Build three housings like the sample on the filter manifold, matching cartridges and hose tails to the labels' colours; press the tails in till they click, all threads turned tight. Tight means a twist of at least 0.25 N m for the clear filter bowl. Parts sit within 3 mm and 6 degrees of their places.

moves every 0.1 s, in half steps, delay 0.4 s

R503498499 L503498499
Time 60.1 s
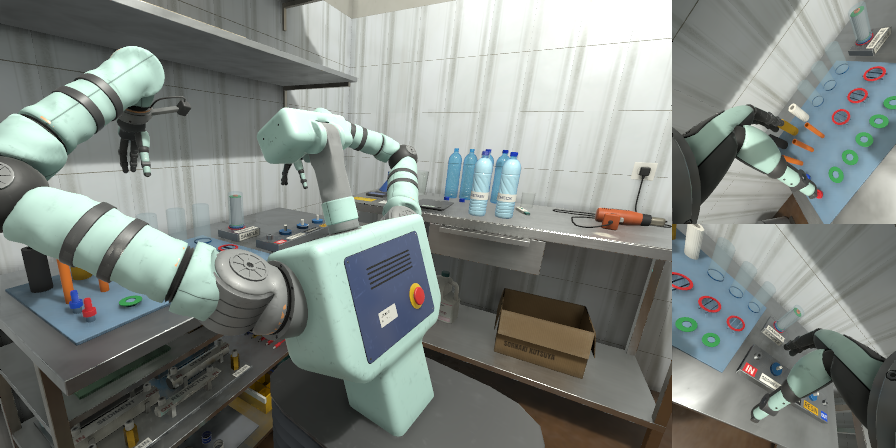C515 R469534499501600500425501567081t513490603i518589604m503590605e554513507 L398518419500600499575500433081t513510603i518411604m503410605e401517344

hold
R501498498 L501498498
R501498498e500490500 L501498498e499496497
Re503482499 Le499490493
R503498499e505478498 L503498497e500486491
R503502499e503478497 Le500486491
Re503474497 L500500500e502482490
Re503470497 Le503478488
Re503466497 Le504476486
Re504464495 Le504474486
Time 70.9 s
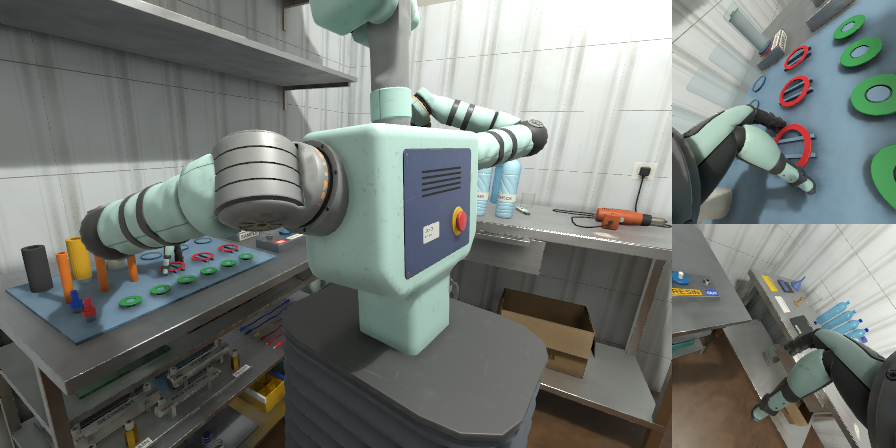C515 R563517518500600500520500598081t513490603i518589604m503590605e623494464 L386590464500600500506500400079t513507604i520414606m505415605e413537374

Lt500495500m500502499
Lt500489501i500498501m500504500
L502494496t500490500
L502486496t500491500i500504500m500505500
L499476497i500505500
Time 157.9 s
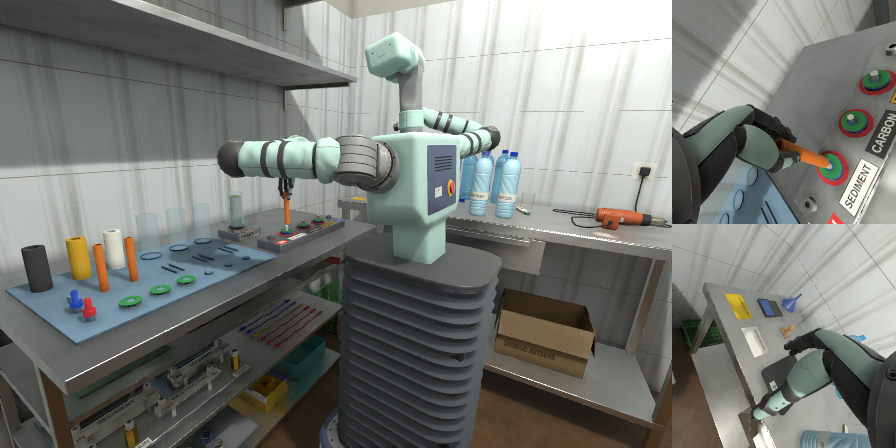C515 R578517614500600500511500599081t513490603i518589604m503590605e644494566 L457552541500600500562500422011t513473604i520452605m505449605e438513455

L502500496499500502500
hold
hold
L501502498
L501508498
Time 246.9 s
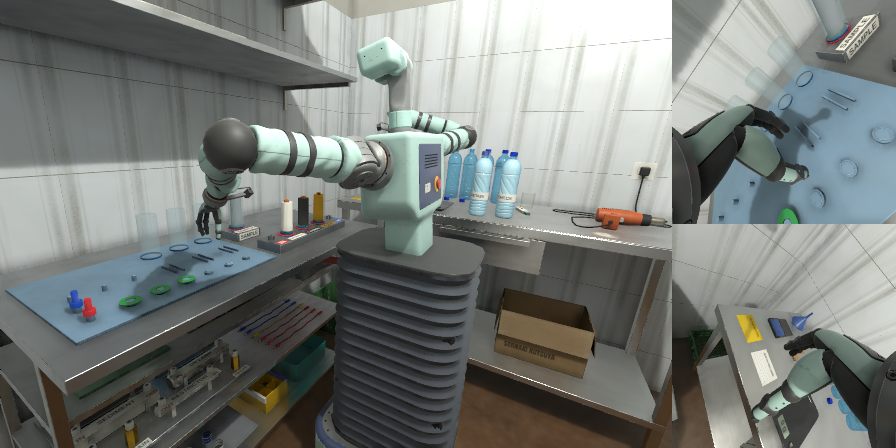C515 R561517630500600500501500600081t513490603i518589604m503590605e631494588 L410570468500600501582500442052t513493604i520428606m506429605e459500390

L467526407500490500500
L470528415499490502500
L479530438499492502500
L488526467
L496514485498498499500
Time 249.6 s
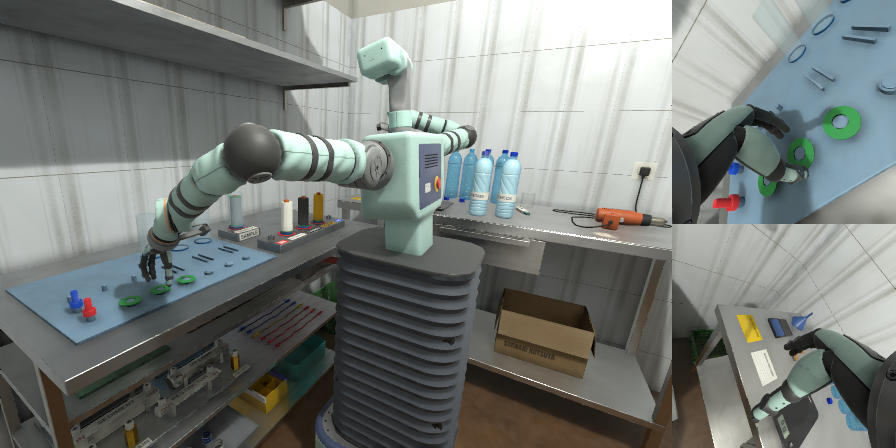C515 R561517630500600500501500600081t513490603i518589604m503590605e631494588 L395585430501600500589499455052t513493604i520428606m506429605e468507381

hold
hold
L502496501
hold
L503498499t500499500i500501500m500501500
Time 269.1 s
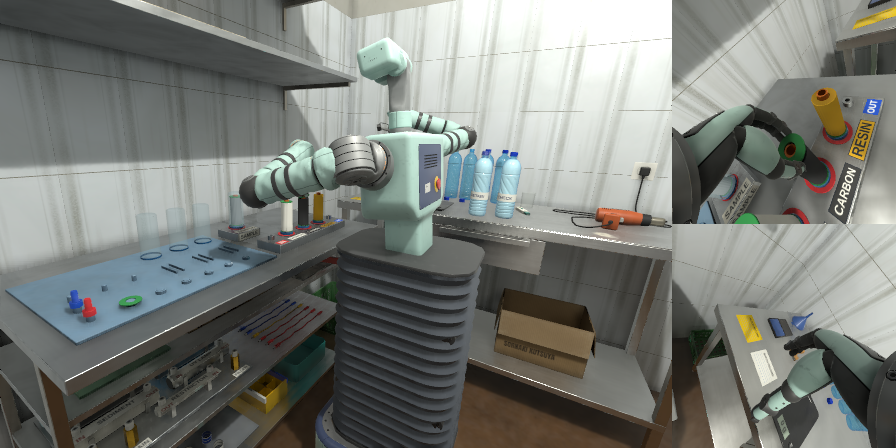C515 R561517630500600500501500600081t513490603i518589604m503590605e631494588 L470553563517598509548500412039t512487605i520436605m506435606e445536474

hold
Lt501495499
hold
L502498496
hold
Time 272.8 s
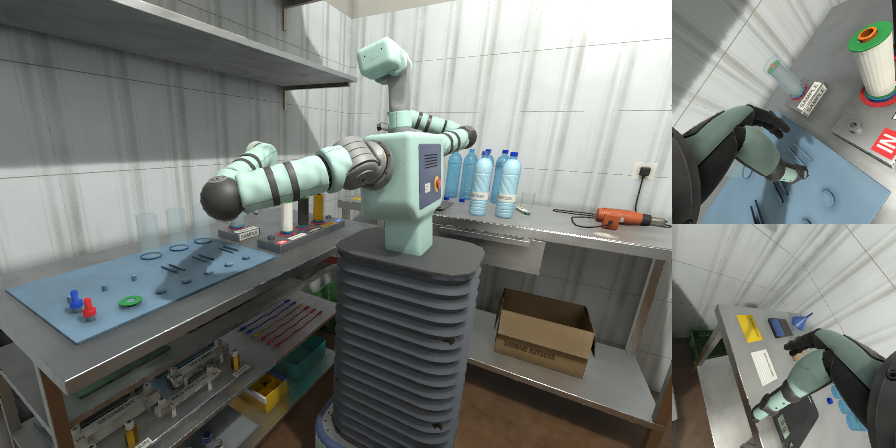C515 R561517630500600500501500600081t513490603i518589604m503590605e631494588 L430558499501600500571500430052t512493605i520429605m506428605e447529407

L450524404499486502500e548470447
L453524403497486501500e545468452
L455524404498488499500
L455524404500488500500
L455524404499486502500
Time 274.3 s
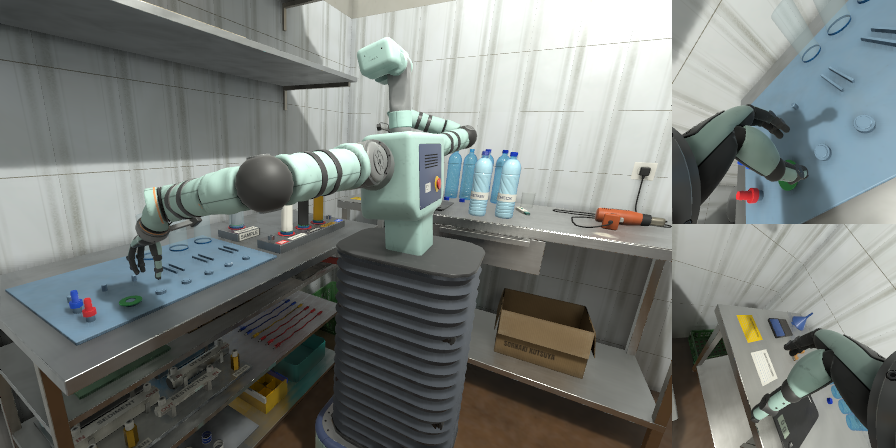C515 R561517630500600500501500600081t513490603i518589604m503590605e631494588 L390580421500600501592500460052t512493605i520428605m506428605e473519377

L502498501500500500500
L502496501
hold
hold
hold
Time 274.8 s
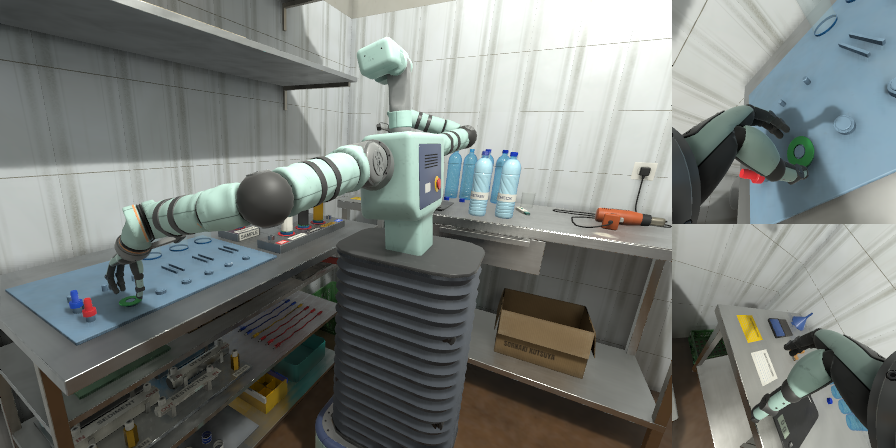C515 R561517630500600500501500600081t513490603i518589604m503590605e631494588 L387585414500600500593500463052t512493605i520428605m506428605e473522378

L502494501
L501494503
hold
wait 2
L501508498t500499500i500501500m500501500
L501520498
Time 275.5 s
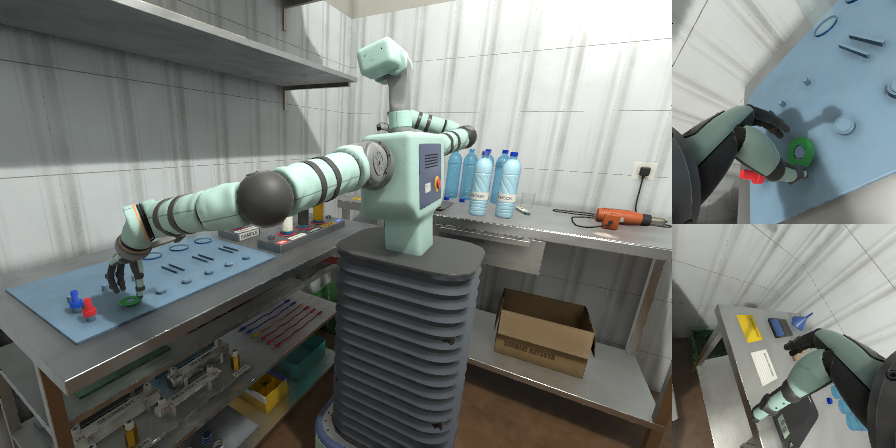C515 R561517630500600500501500600081t513490603i518589604m503590605e631494588 L387585415500600500593500463052t512493605i520428605m506428605e473522378

L502520501
L502516501
L502508501
hold
hold
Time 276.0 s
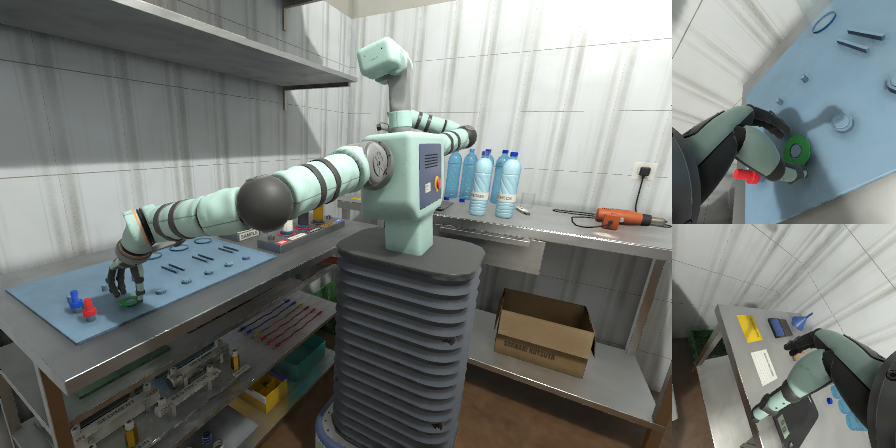C515 R561517630500600500501500600081t513490603i518589604m503590605e631494588 L386589415500600500593500463051t512492605i520429605m506429605e473525379

hold
Lt500495500i500505500m500505500
hold
Li500505500m500505500
Lt500496500i500505500m500505500
Lt500496500m500504500
Lt500499500i500501500m499500500
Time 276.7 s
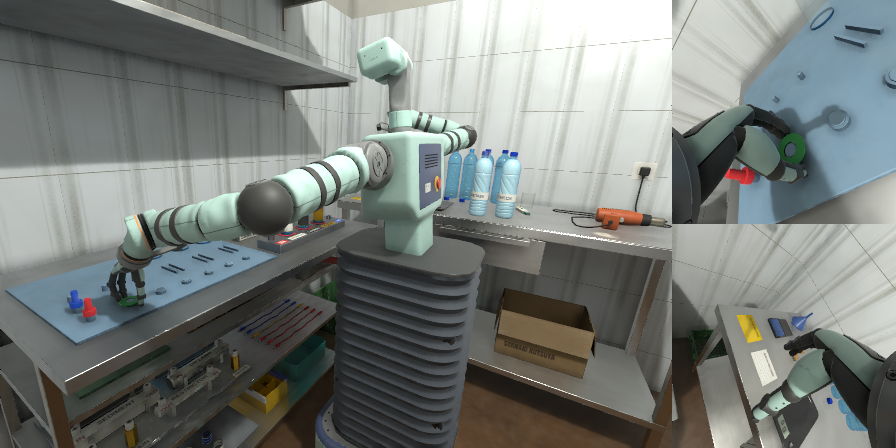C515 R561517630500600500501500600081t513490603i518589604m503590605e631494588 L386590415500600500593500463046t512490605i520432605m506431605e473526379

Lt501496500i499501500m499500500
hold
Lt501495499i499503499m500502499
Lt500495499m501503499
hold
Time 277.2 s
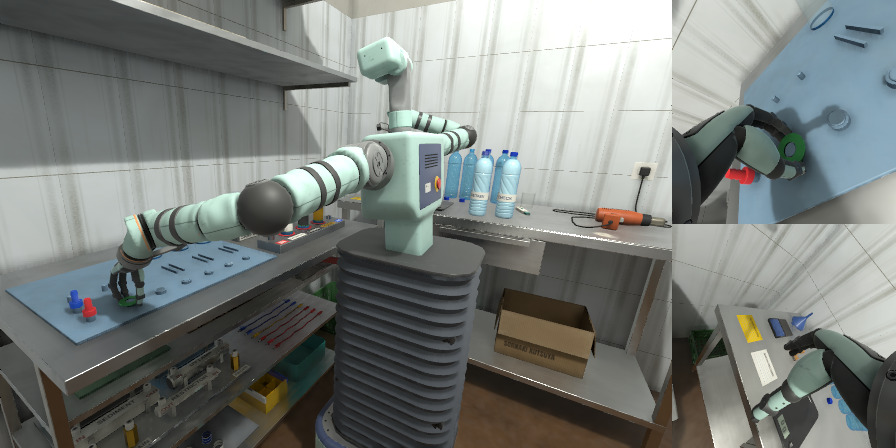C515 R561517630500600500501500600081t513490603i518589604m503590605e631494588 L386590415500600500593500463040t512488605i521436606m505435605e473526379

Lm500502500
hold
L503490499
L503480499
L502470501
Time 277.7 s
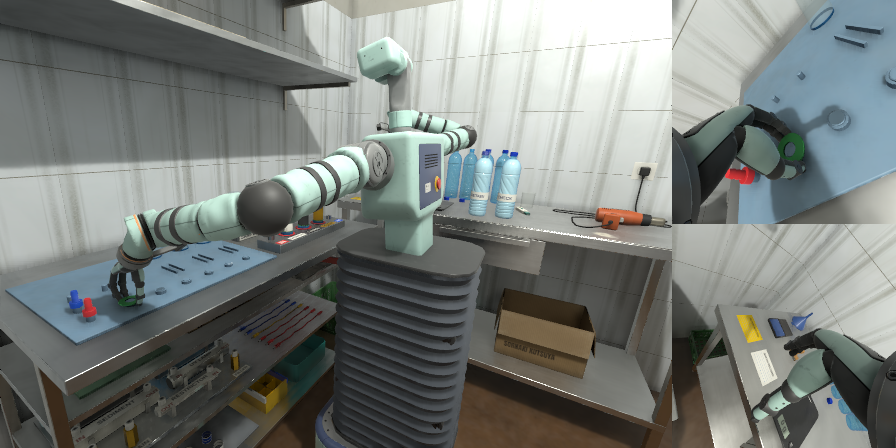C515 R561517630500600500501500600081t513490603i518589604m503590605e631494588 L386590415500600500593500463039t513487604i520436605m506435605e473526379

L503464503
L510464517500502500500
L521464537500506500500
L532466562500510500500
L541468581500512500500
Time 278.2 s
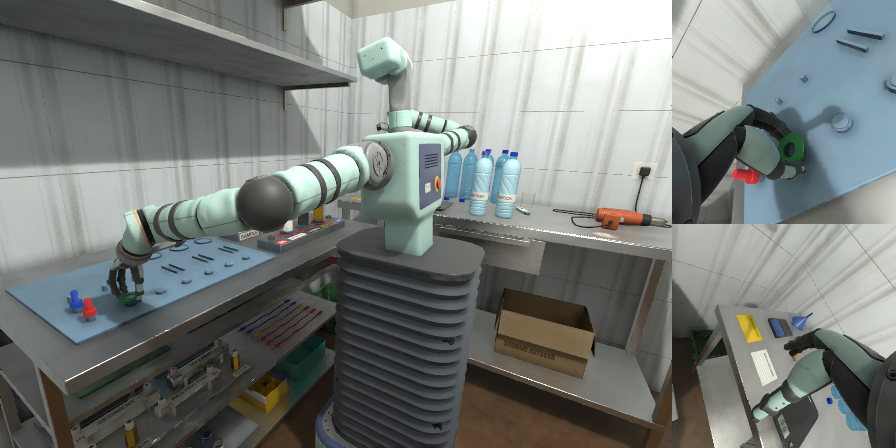C515 R561517630500600500501500600081t513490603i518589604m503590605e631494588 L387586415500600500593500463039t513487604i520436605m505435605e473522378

L547468593500514500500
L548468595502514501500t499496499i500502500
L548470595503514499500
L548470595501514498500
L548470595501514498500
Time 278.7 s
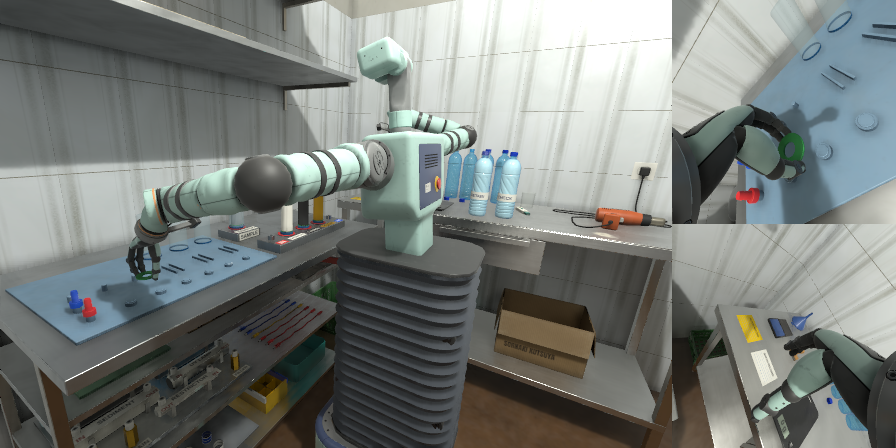C515 R561517630500600500501500600081t513490603i518589604m503590605e631494588 L394577430500600499590500456039t513487604i520436605m505435605e472515378

L548470595503514499500e469530526
L550470596503514499500e464536532
L550470594500514500500e458534541
L552472595500514500500e455536548
L553472593503514499500e455538557
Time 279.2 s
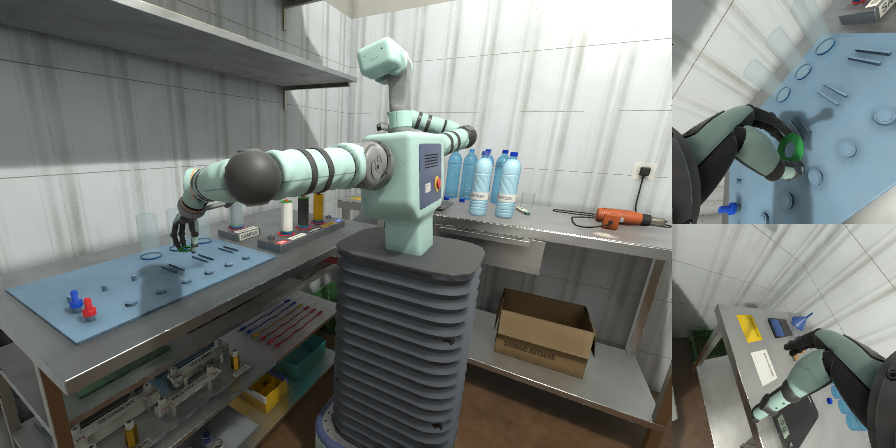C515 R561517630500600500501500600081t513490603i518589604m503590605e631494588 L407570457500600499583500445039t512487604i520436605m505435605e465517383

L553470593503514499500
L554472591501514498500
L554472591500514500500
L551472592502514501500
L551472592503512499500
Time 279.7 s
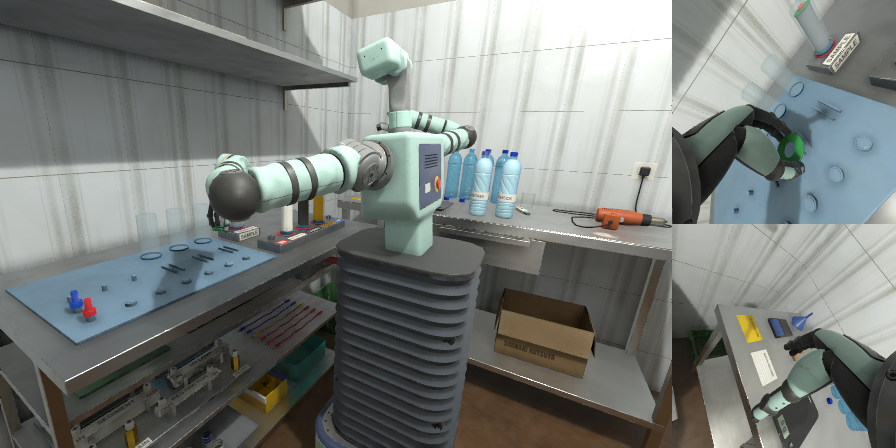C515 R561517630500600500501500600081t513490603i518589604m503590605e631493588 L420563483500600500576500434039t512487604i520436605m505435605e452527397

L554472591501512498500
L556472590500514500500
L557472589502514501500e478500604
L558472587503514499500e486496605
L558472587501514498500e494492604
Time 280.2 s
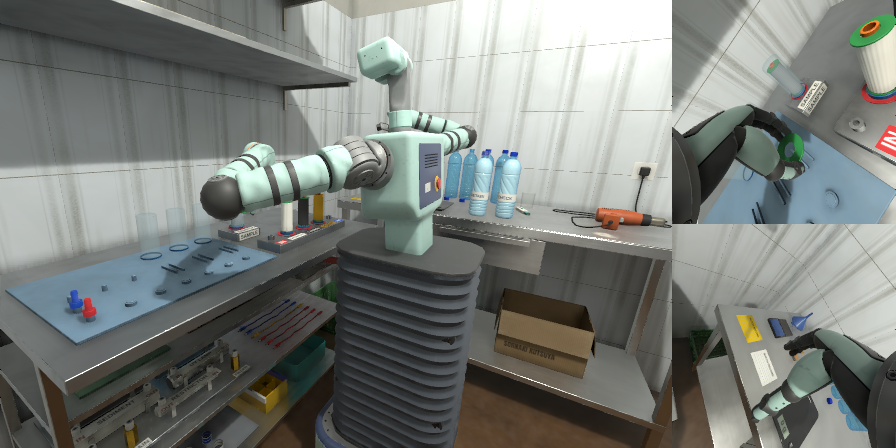C515 R561517630500600500501500600081t513490603i518589604m503590605e631494588 L434556509500600500567500426039t512487604i520436605m505435605e440530423

L558472587501514498500e500488605
L561474586503514499500e508488602
L561478586502514501500e516488599
L560478587502514501500e525488596
L561480586503514499500t501496500m500503499e531488592
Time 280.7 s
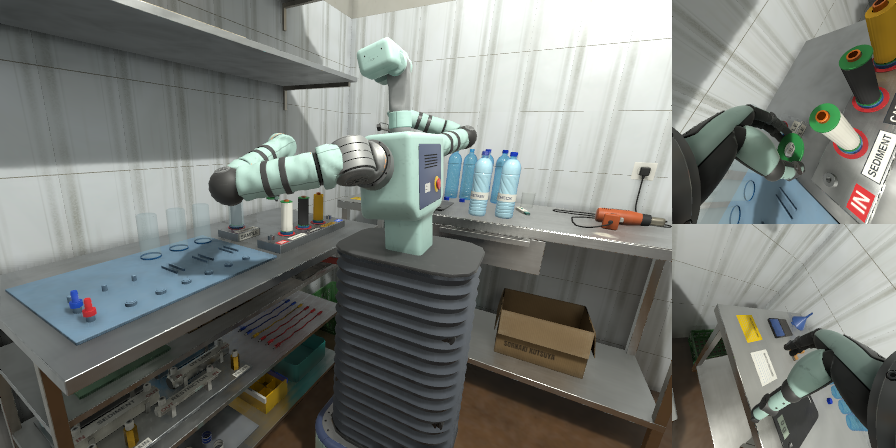C515 R561517630500600500502500600081t513490603i518589604m503590605e631494588 L450549534500600499556499417039t512487604i520436605m505435605e436527452

L561480586503514499500e537488590
L561480586503514499500e542488588
L558478587503514499500e549486583
L555480583502514501500e554488576
L554486576504514502500
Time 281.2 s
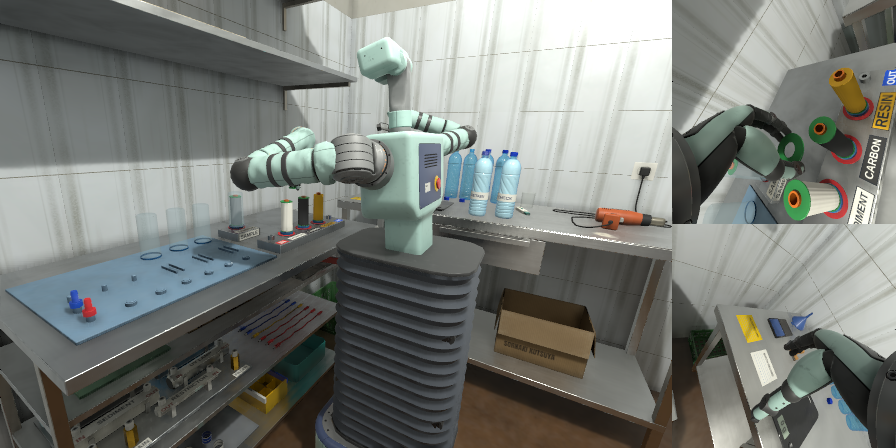C515 R561518630500600500501500600081t513490603i518589604m503590605e631494588 L466544559500600499545499411039t512487604i520436605m505436605e444522479

L542496558504510500500
L524508535503506499500
L509512515
L501504503
L499498497503500499500
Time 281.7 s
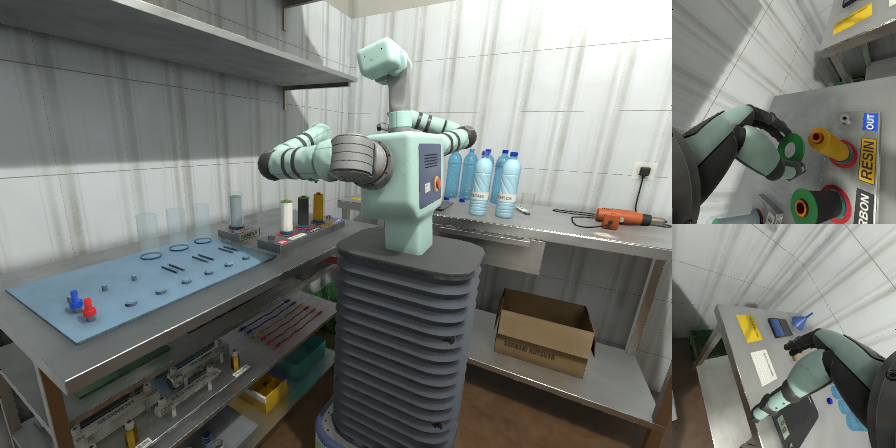C515 R561518630500600500501500600081t513490603i518589604m503590605e631494588 L482540582500600499533499406039t512487604i520436605m505436605e457519498

hold
hold
hold
hold
L500498496
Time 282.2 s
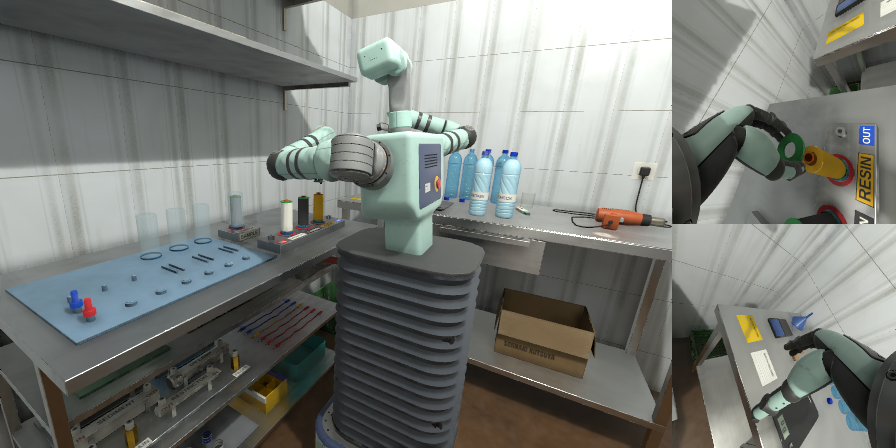C515 R561517630500600500501500600081t513490603i518589604m503590605e631494588 L484542586500600500531500405039t512487604i520436605m505436605e459520500

hold
L500496496
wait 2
L500506496502500496500
L498514495502500490500
L497518497502500486500
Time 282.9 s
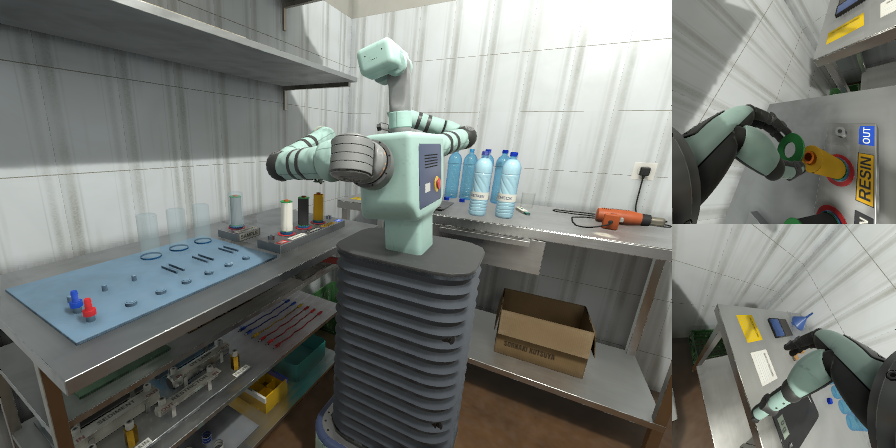C515 R561517630500600500501500600081t513490603i518589604m503590605e631494588 L484542586500600500531500405039t512487604i520436605m505436605e458520499

L497520497505500485500
L497522497505500485500
L497520497504500486500
L497520497504500486500
L498518495503500488500
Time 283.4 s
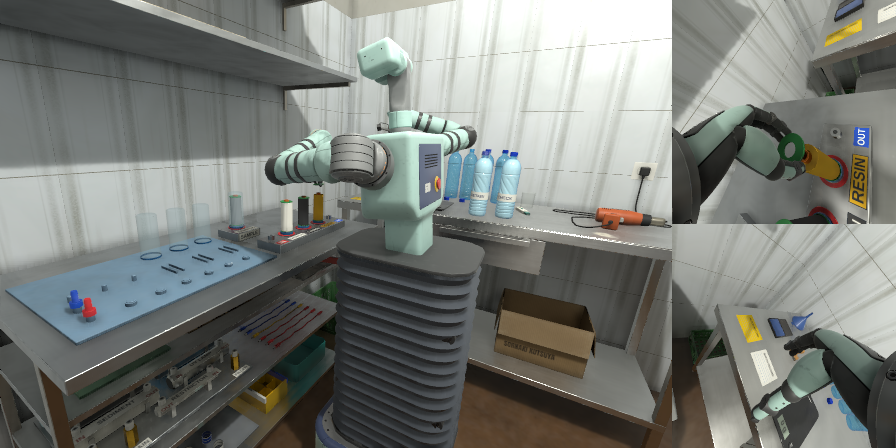C515 R561517630500600500501500600081t513490603i518589604m503590605e631494588 L483546586510600502531499405039t512487604i520436605m505436605e457525497

L500514496
L501512498501500498500
L504506500
L507500499
L505496498
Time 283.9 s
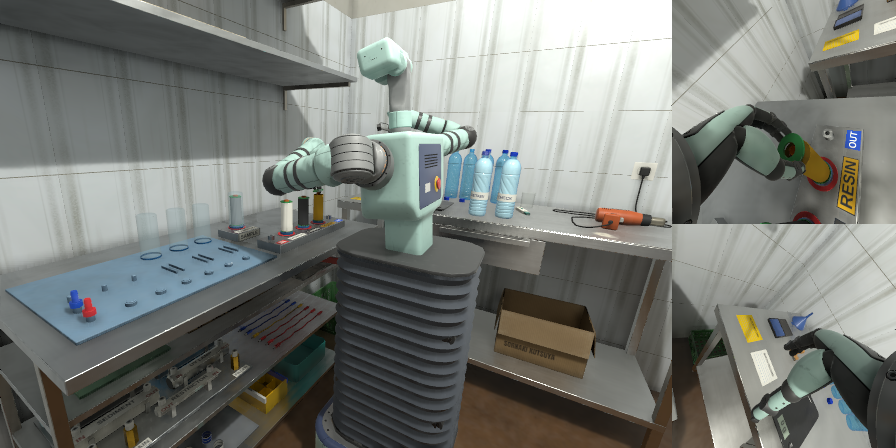C515 R561517630500600500501500600081t513490603i518589604m503590605e631494588 L483552585520598505531498405039t512487604i520436605m505436605e457531494

L503496497499500502500
L503498497496500514500
L503500497491500525500
L505500498491500526500
L503500499492500523500
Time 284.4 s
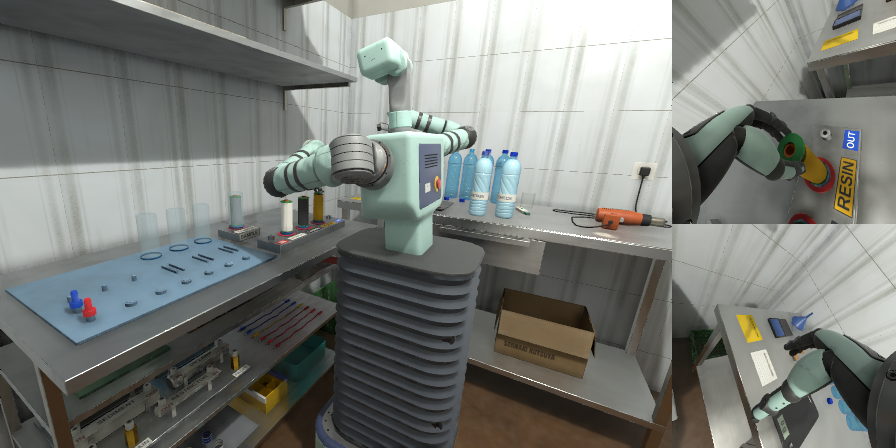C515 R561517630500600500501500600081t513490603i518589604m503590605e631494588 L484553586520598504531498405039t512487604i520436605m505436605e457532494

L501498498496500514500
hold
hold
L500498496500502500500t500498500i500501500m500501500
Lt499500500i500501500m500501500
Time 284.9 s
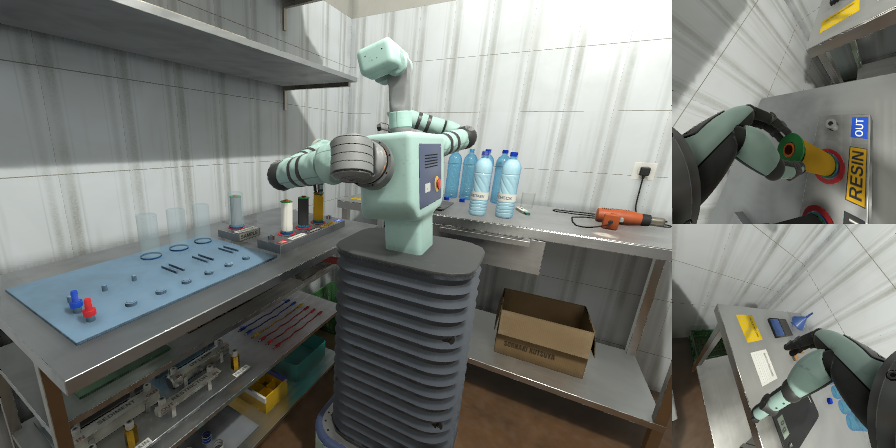C515 R561518630500600500501500600081t513490603i518589604m503590605e631494588 L484554586500600498532498405039t512487604i520436605m505436605e460527499

Lt500501500i500499500m500499500
Lt500502500i500498500m500498500
Lt500502500i500497500m500497500
L502494496t500503500i500496500m500497500
L502478496t501508500i500491500m500491500
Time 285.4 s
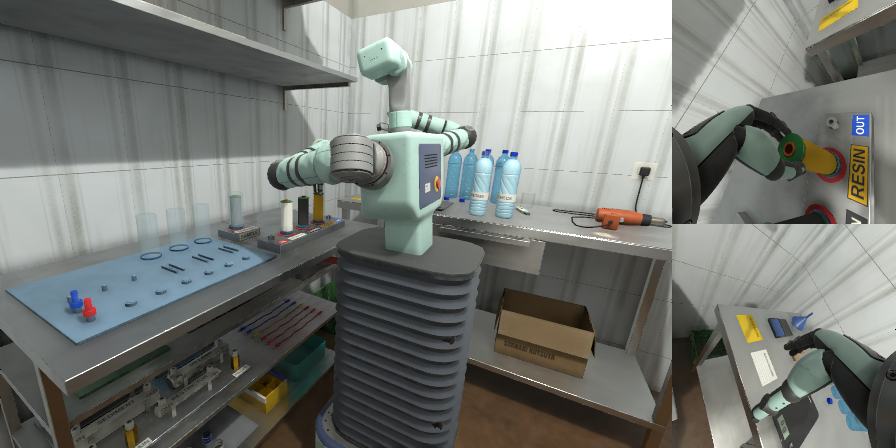C515 R561517630500600500501500600081t513490603i518589604m503590605e631494588 L484554586500600497531498405040t512488604i520436605m505435605e460527499

L500464496t501513500i500486500m500487500
L488464488500498500500i500488500m500488500
L475472478500496500500
L452482459502492501500
L431488443502490501500
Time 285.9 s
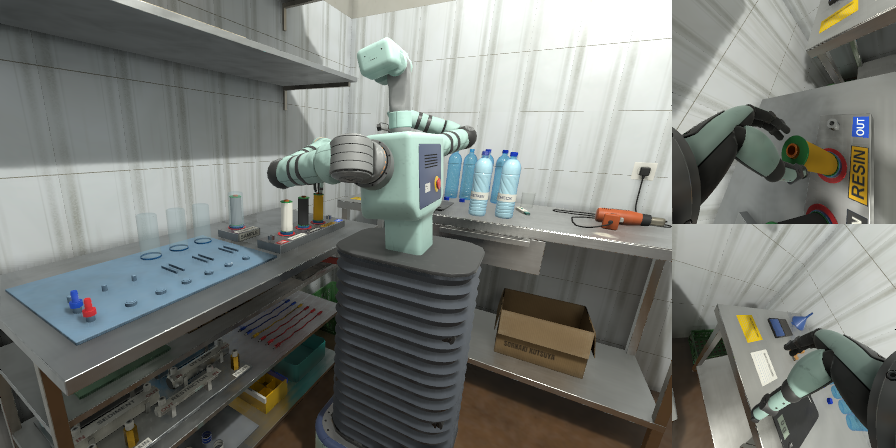C515 R561517630500600500501500600081t513490603i518589604m503590605e631494588 L484551586500600498531498405058t512496604i520426605m505426605e459525499

L420490434500488500500m500499500
L417494431498486499500
L415494430500486500500
L414494432499486502500
L414494432499486502500e471508432
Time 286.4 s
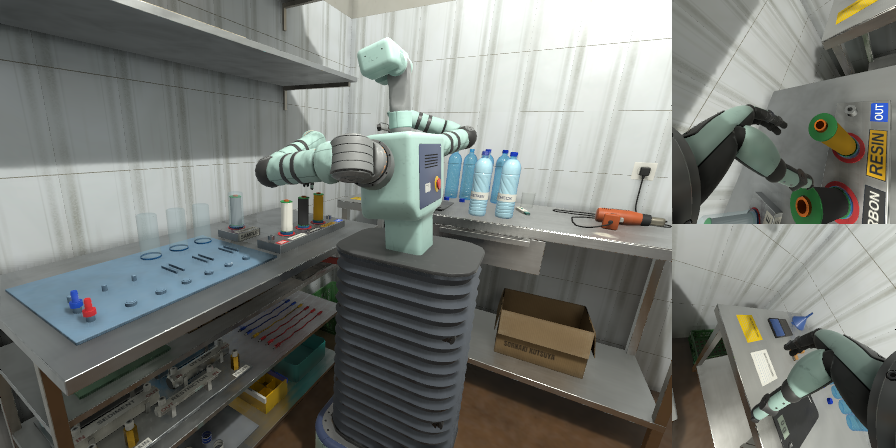C515 R561517630500600500501500600081t513490603i518589604m503590605e631494588 L469546574500600499538499408072t513503604i520419605m505419605e449524487

L415494430500486500500e475510432
L415494430500486500500e480506432
L414494432500486500500
L416494433500486500500
L417496431499486502500
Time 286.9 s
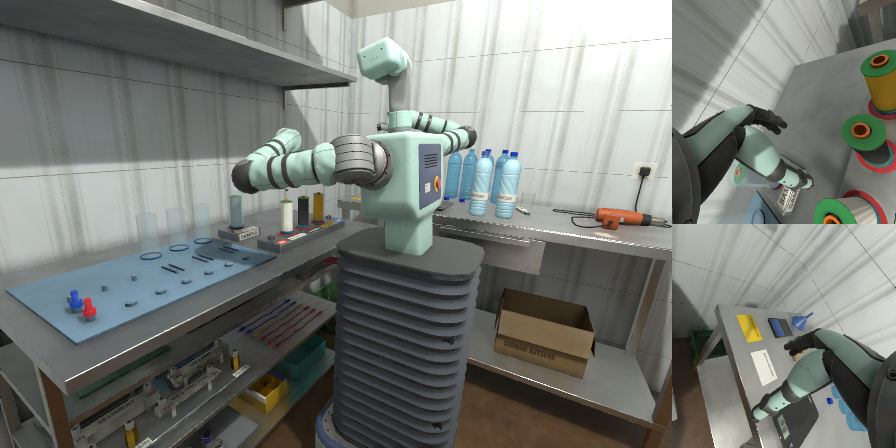C515 R561518630500600500501500600081t513490603i518589604m503590605e631494588 L445546556500600499550499413072t513503604i520419605m505418605e440526467

L415496430499486502500
L414498432500486500500
L414498432500486500500
L415500430499486502500
L417504431499486502500e502506460
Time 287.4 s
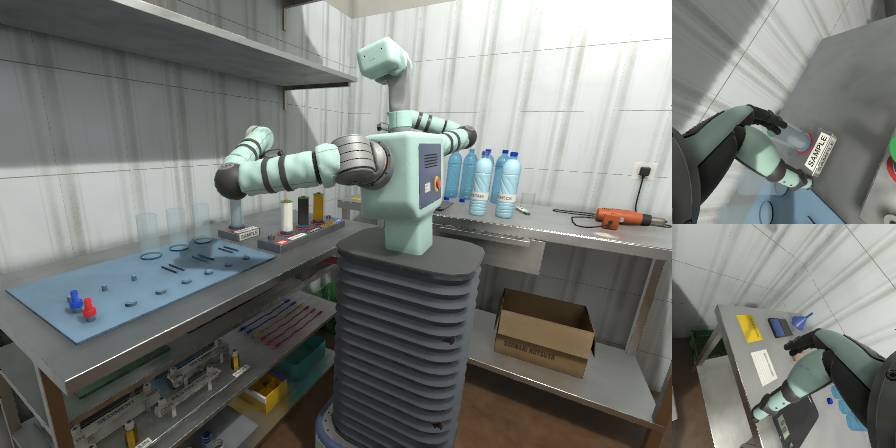C515 R561517630500600500501500600081t513490603i518589604m503590605e631494588 L422545537500600499561499421072t513503604i520419605m505418605e436526449

L417504431500486500500e504508467
L414504432500484500500
L414504432499486502500
L417502431501486503500
L417502431501486503500
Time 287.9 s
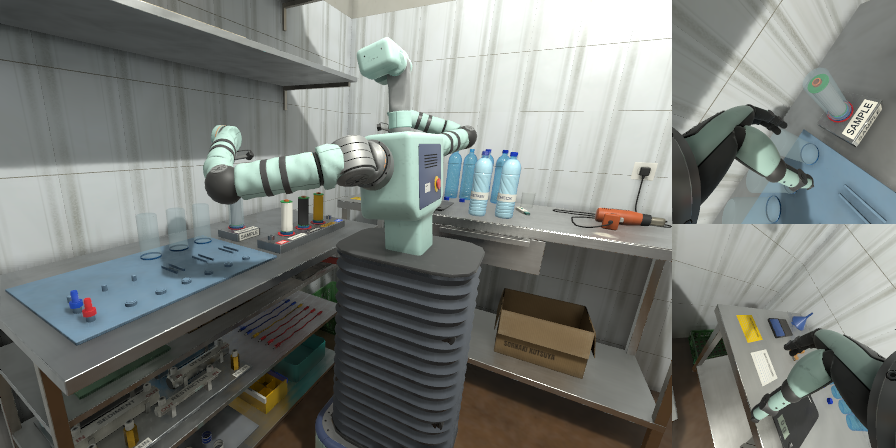C515 R561517630500600500501500600081t513490603i518589604m503590605e631494588 L398546519501600499571499429072t513503604i520419605m505418605e437527436

L416504433500486500500
L418506433500486500500
L421506437499486502500
L431510443499488502500
L452516459501492503500
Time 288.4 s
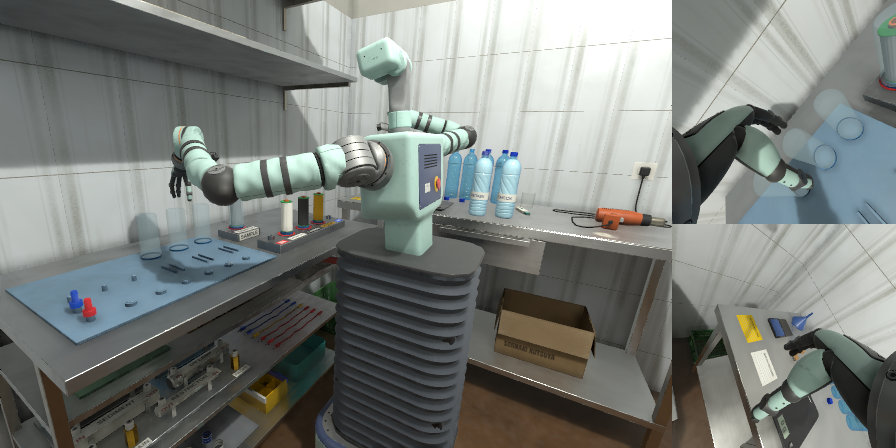C515 R561517630500600500501500600081t513490603i518589604m503590605e631494588 L374548500501600500579499439072t513503604i520419605m505418605e437526432

L475518478501494503500
L489512491
hold
hold
hold
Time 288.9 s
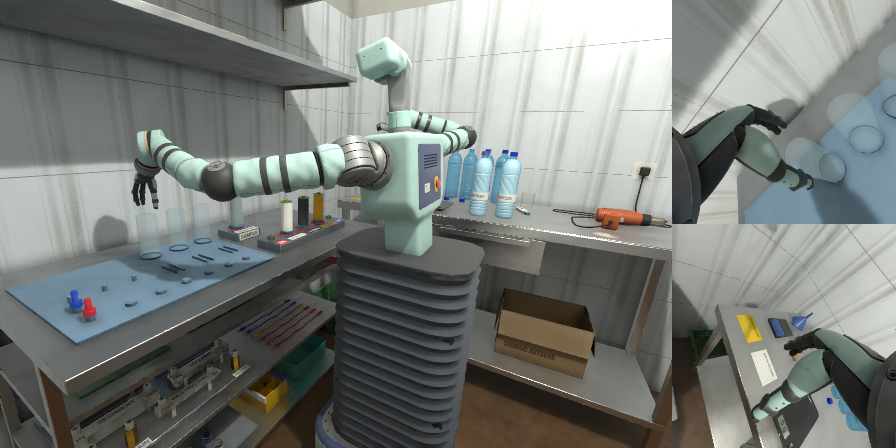C515 R561517630500600500501500600081t513490603i518589604m503590605e631494588 L358552488501600501585500447072t513503604i520419605m505418605e436524434

hold
hold
hold
L504496500
hold
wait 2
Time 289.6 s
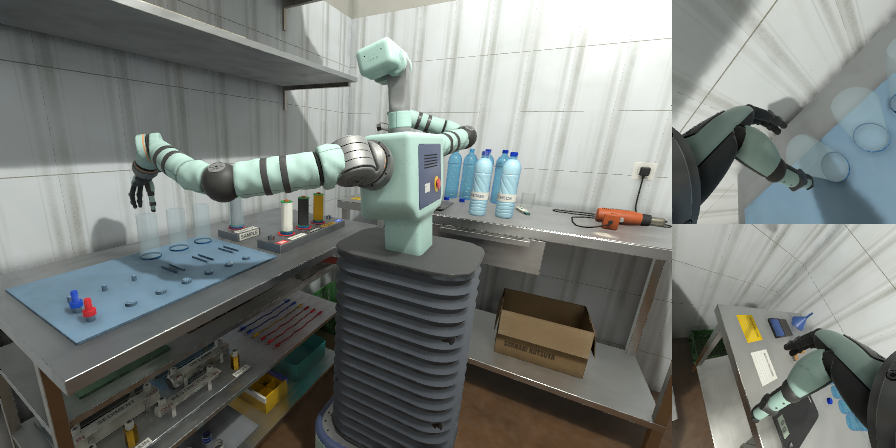C515 R561517630500600500501500600081t513490603i518589604m503590605e631494588 L358553487500600500585500447072t513503604i520419605m505418605e436525434

L501516498
L500532500
L500540500
L501540498
L503534497
L503522499
